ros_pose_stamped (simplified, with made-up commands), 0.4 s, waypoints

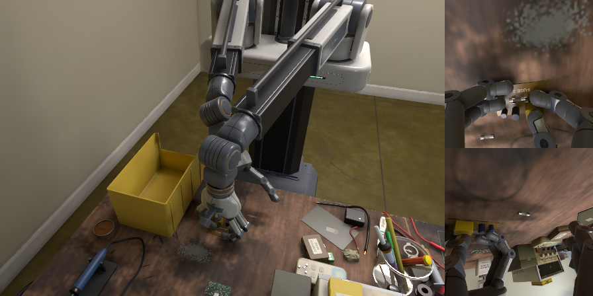R 644 33 43, 50 48 -72, -54 82 17, 126, tips 0 -75 146, 12 74 147, -12 74 147. L 709 -10 0, 0 1 -100, -21 -98 -1, 23, tips 0 22 128, 12 -14 129, -12 -23 129. Camera 1164 144 638, -75 -25 -62, -31 95 0
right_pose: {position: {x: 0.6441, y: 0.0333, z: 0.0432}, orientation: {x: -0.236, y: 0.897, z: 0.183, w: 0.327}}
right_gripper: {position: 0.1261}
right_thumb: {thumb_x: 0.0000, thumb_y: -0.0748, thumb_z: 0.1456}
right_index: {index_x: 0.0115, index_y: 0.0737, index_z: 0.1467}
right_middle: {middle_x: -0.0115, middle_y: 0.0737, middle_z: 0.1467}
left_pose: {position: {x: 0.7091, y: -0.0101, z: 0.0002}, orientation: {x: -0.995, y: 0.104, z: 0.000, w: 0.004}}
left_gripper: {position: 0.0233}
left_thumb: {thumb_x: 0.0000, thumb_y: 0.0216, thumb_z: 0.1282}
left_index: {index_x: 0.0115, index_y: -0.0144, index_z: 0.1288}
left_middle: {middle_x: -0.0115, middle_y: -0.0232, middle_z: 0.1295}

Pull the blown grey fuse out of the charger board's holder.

right_pose: {position: {x: 0.6430, y: 0.0352, z: 0.0275}, orientation: {x: -0.218, y: 0.901, z: 0.221, w: 0.302}}
right_gripper: {position: 0.1164}
right_thumb: {thumb_x: 0.0000, thumb_y: -0.0702, thumb_z: 0.1474}
right_index: {index_x: 0.0115, index_y: 0.0736, index_z: 0.1467}
right_middle: {middle_x: -0.0115, middle_y: 0.0736, middle_z: 0.1467}
left_pose: {position: {x: 0.7100, y: -0.0105, z: -0.0018}, orientation: {x: -0.995, y: 0.104, z: 0.000, w: 0.004}}
left_gripper: {position: 0.0139}
left_thumb: {thumb_x: 0.0000, thumb_y: 0.0166, thumb_z: 0.1293}
left_index: {index_x: 0.0115, index_y: -0.0109, index_z: 0.1305}
left_middle: {middle_x: -0.0115, middle_y: -0.0196, middle_z: 0.1302}
